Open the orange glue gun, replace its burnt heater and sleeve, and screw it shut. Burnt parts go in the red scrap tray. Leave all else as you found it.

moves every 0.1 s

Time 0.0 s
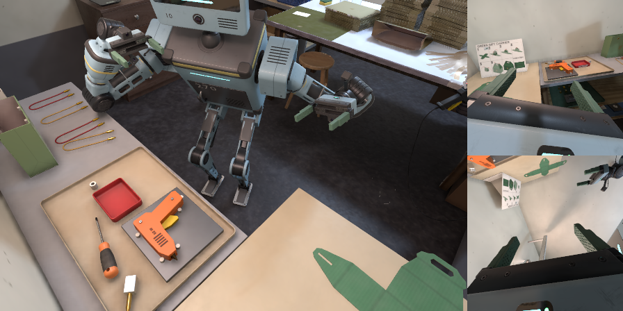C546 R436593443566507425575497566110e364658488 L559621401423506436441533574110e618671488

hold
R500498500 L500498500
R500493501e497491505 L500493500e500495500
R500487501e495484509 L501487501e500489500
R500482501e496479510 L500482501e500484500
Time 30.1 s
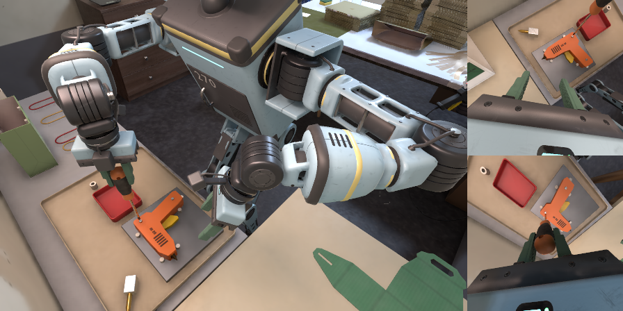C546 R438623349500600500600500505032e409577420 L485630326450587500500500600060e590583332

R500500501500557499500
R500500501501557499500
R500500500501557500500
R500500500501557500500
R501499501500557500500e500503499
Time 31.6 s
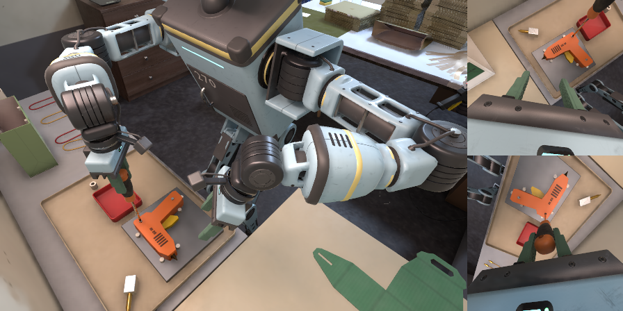C546 R438626350500600500501500400032e408579420 L485630326450587500500500600060e590583332

R499502500500455500500
R499502500500445500500
R499502500500443500500
R499502499500443501500
R499502499500442501500
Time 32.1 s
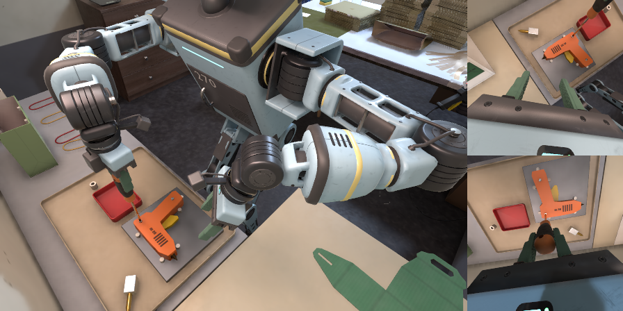C546 R438626350500600500582500443032e408579420 L485630327450587500500500600060e590583332

R500502499500443500500
R500502499500443500500
R500502499500442500500
R500502499500442500500
R500502499500442500500
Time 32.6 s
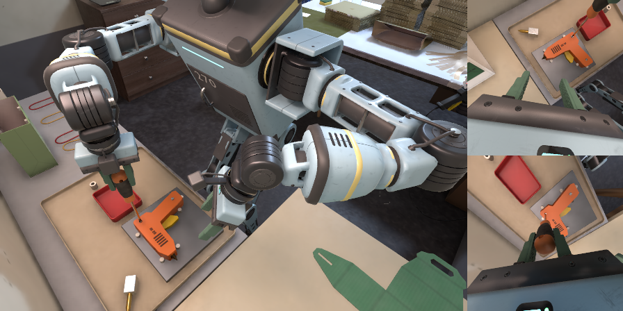C546 R438626349500600500590500544032e408579420 L485630327450587500500500600060e590583332

R501502500499441500500
R501502500499442500500
R501502499500442500500
R501502499500442500500
R501502500500441500500
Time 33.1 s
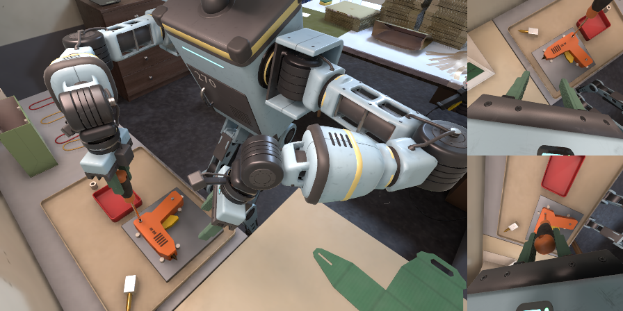C546 R438626349500600500504500600032e408579420 L485630327450587500500500600060e590583332

R501502500500440500500
R501502500500439500500
R501502500500439500500
R501502501500439500500
R501502501500439501500
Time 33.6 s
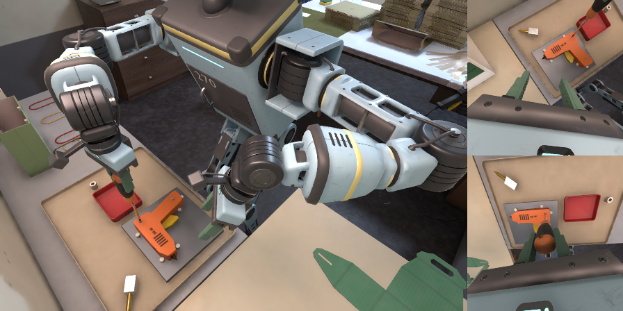C546 R438626349500600500412500548032e408579420 L485630327450587500500500600060e590583332

R501502501500439501500
R501501501500449500500
R500497500500472500500
R500494500500500500500
R500494500500531500500
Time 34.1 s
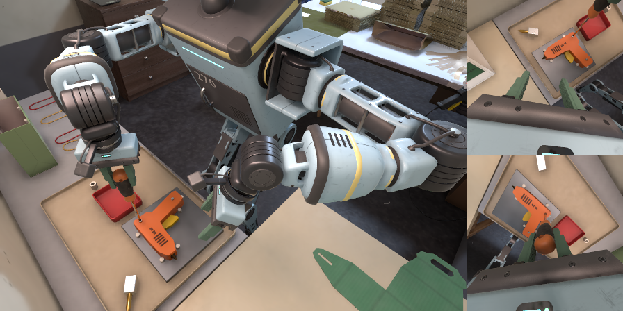C546 R439624349500600500401500485032e408579420 L485630326450587500500500600060e590583332

R500496499501552499500
R500497499501558499500
R500498499500559500500
R500498500500559500500
R499498500500559500500
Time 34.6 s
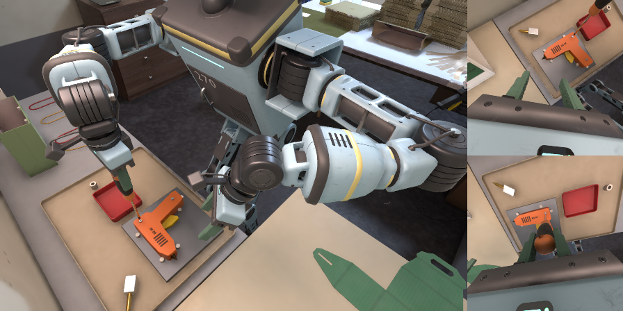C546 R439623349500600500437500578032e409578420 L485630326450587500500500600060e590583332

R499499500500560499500
R499500500500559499500
R499500500500558499500
R499500500501557500500
R500500501501557500500
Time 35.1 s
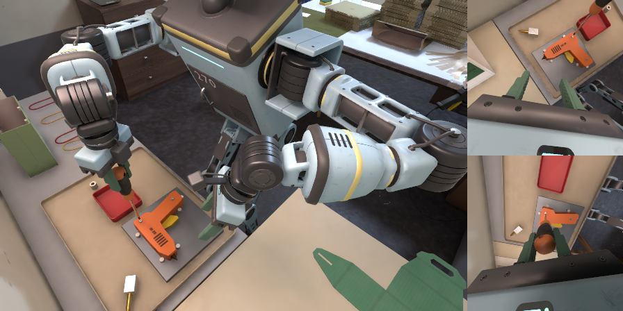C546 R438623349500600500541500591032e409577420 L485630326450587500500500600060e590583332

R500500501500557500500
R500500501500557500500
R500499500500556499500
R500499500500557499500
R500500501500557500500
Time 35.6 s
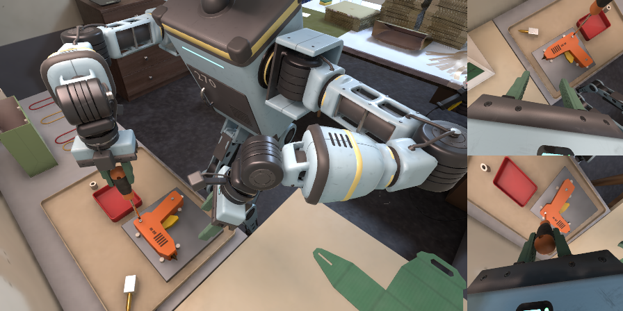C546 R438623349500600500600500509032e408577420 L485630326450587500500500600060e590583332

R500500501501557500500
R500500501501557500500
R500500500500557500500
R500500500500557500500
R500499501500557499500
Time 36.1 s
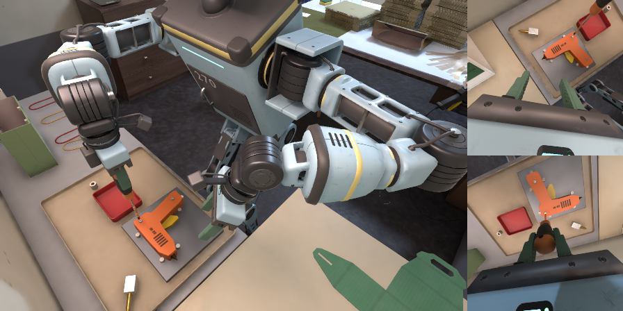C546 R438623350500600500556500417032e408576420 L485630326450587500500500600060e590583332

R501499501500557499500
R501500500501542500500
R501500500501520500500
R500500500
hold
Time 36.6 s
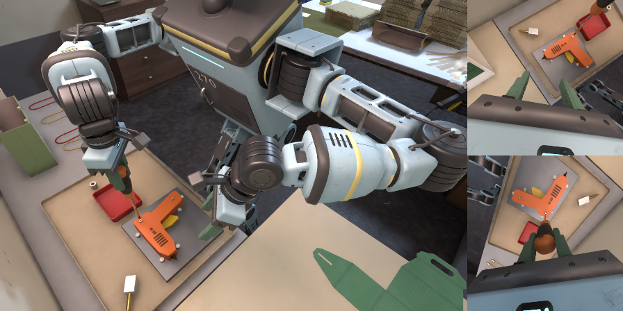C546 R439623350500600500499500400032e408576420 L485630326450587500500500600060e590583332

hold
R500502500
R500505500
R500507500
R500507500
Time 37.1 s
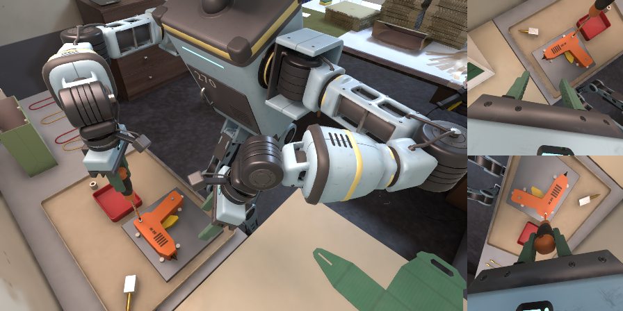C546 R438625350500600500499500400032e408577420 L485630326450587500500500600060e590583332

R499505500500486500500
R499503500500463500500
R499502500500448500500
R500502499500443501500
R500502499500443501500
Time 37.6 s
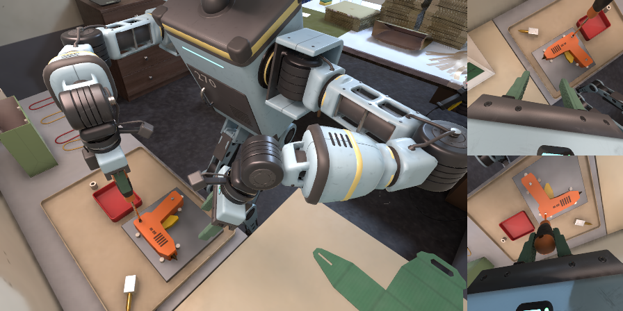C546 R438626350500600500562500421032e408578420 L485630327450587500500500600060e590583332

R500502499499442500500
R499502499499443500500
R500502499499443500500
R500502499500443500500
R501502499500443500500
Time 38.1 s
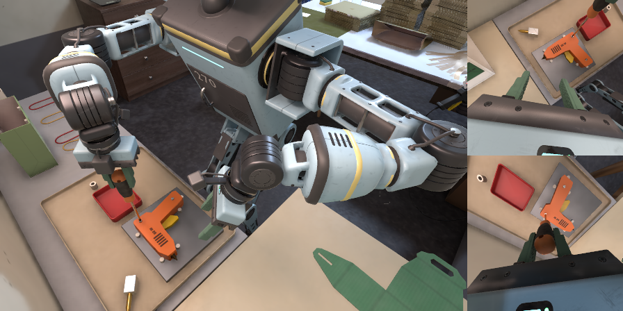C546 R438625349500600500599500516032e408578420 L485630327450587500500500600060e590583332

R501502499499442500500
R501502499499442500500
R501502499499442500500
R502502499500441500500
R502502500500440500500
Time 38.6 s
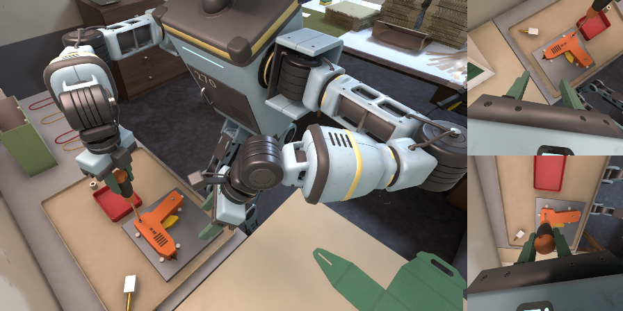C546 R438625349500600500533500594032e409578420 L485630327450587500500500600060e590583332

R502502500500440500500
R501502500500440500500
R501502501500440500500
R501502501500440500500
R501502501500440500500
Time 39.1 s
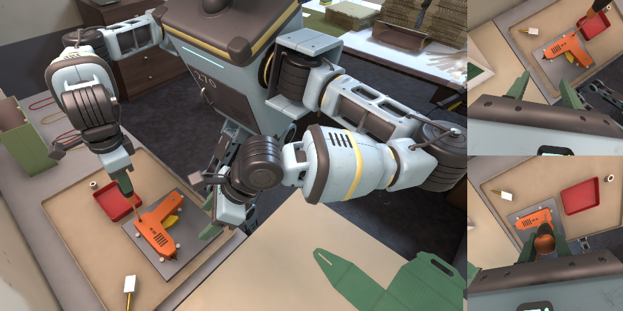C546 R439625349499600500430500571032e408579420 L485630327450587500500500600060e590583332

R501502501500439500500
R501502501500439500500
R500501501501443500500
R500498500501464500500
R500494500501491500500
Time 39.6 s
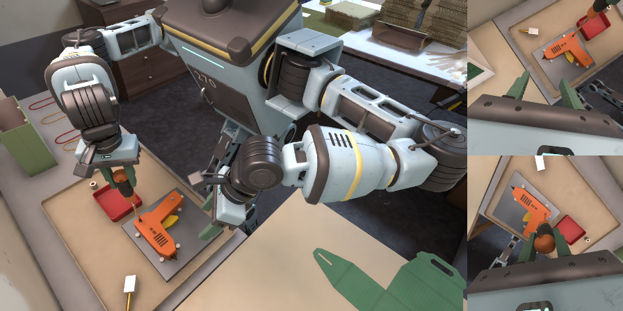C546 R439625349500600500402500482032e408579420 L485630326450587500500500600060e590583332

R501493500500523500500
R501495500500547500500
R500498500500558499500
R500498499500560499500
R500498499500559499500
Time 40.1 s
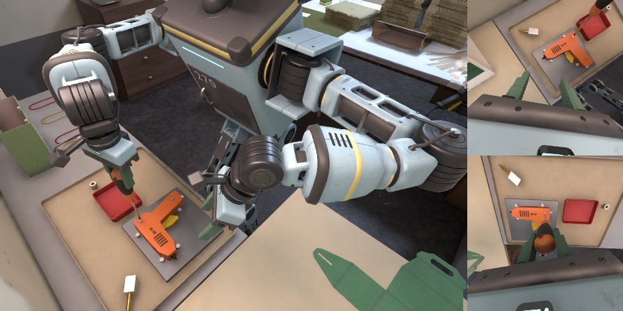C546 R439623349500600500418500557032e408577420 L485630326450587500500500600060e590583332

R500498499501559500500
R499499499501560500500
R500499500500560500500
R499500500500560500500
R499500500500560499500
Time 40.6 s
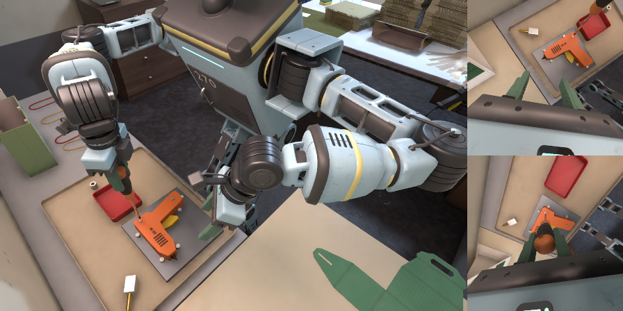C546 R438623349500600500516500599032e409577420 L485630326450587500500500600060e590583332

R499500500500558499500
R499499500500557500500
R499499500500557500500
R500500501500557500500
R500500501501557500500
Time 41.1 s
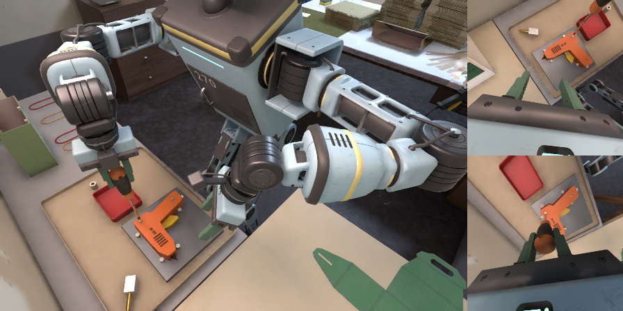C546 R438622349500600500594500534032e408576420 L485630326450587500500500600060e590583332

R500500501501557500500
R500500501500557500500
R500500501500557499500
R500499501500557499500
R500500501500557500500
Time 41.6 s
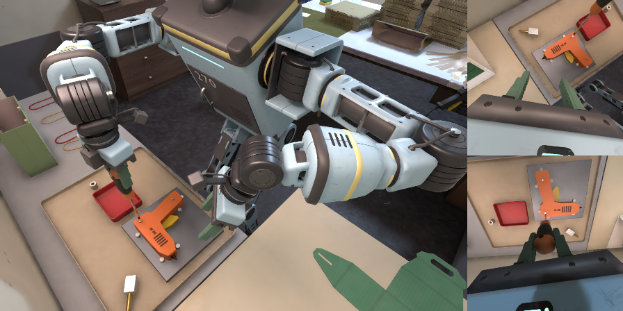C546 R438622350500600500575500434032e408576420 L485630326450587500500500600060e590583332

R500500500501557500500
R500500500501557499500
R501500500500547499500
R500500501500524500500
hold
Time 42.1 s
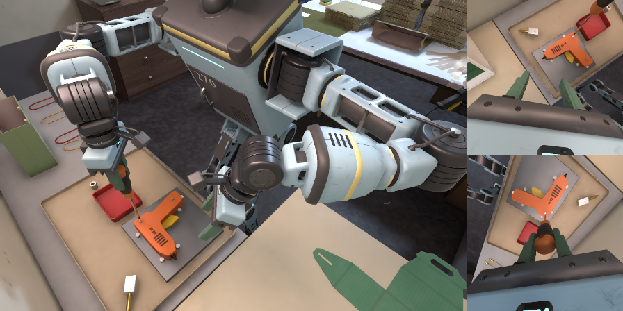C546 R438623350500600500500500400032e408575420 L485630326450587500500500600060e590583332

hold
R500500499500500500500
hold
hold
R501503500
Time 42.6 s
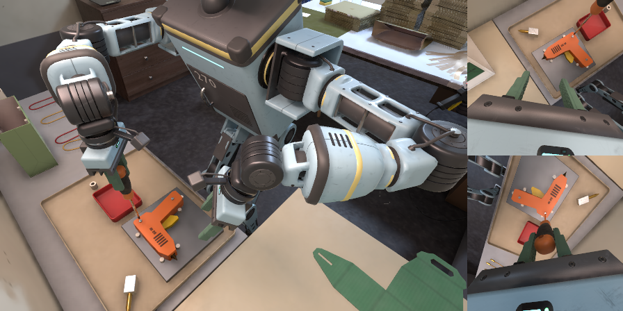C546 R438623350500600500499500400032e408575420 L485630326450587500500500600060e590583332

R502506500
R501508500
R500507500500496500500
R499504500500477500500
R500501500500456500500
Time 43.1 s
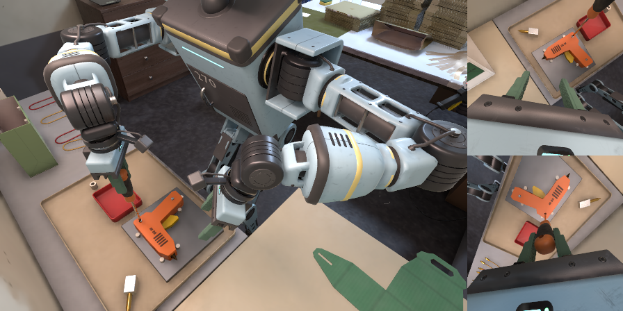C546 R438625350500600500513500401032e408576420 L485630327450587500500500600060e590583332

R500501500499445500500
R500501500499443500500
R500501500500442500500
R500502500500442500500
R500502500500443500500
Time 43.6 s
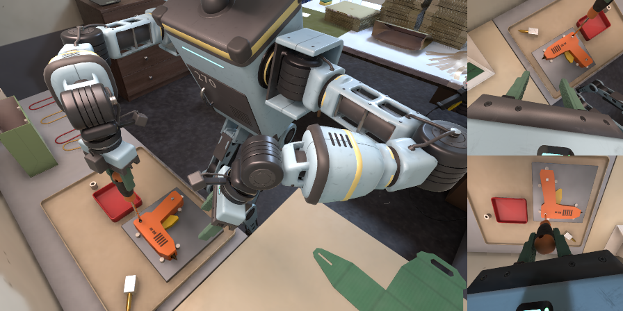C546 R438625350500600500592501462032e408577420 L485630327450587500500500600060e590583332

R500501499500442500500
R500501499500442500500
R500501499500442500500
R500501500499443500500
R500502500499443500500
